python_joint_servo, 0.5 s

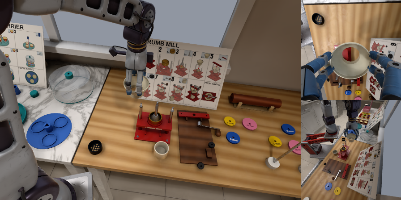R joints 47 9 110 0 61 -27, 615 -334 239, 1 0 -100, 94 -34 1, 83, tips 19 -50 147, 18 49 147, -18 49 147, -18 -50 147. Torso joints 345. Base. Camera 126 -239 708, 63 -20 -75, -23 -97 7
arm.servo_j([0.820, 0.159, 1.918, 0.002, 1.057, -0.473])
arm.gripper.move(0.083)
arm.move_thumb(0.019, -0.050, 0.147)
arm.move_index(0.018, 0.049, 0.147)
arm.move_middle(-0.018, 0.049, 0.147)
arm.move_ring(-0.018, -0.050, 0.147)
torso.move(0.345)
base.move(0.000, 0.000, 0.000)

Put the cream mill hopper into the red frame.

arm.servo_j([1.033, 0.154, 1.880, -0.004, 1.108, -0.684])
arm.gripper.move(0.068)
arm.move_thumb(0.019, -0.038, 0.146)
arm.move_index(0.018, 0.027, 0.145)
arm.move_middle(-0.018, 0.027, 0.145)
arm.move_ring(-0.018, -0.026, 0.144)
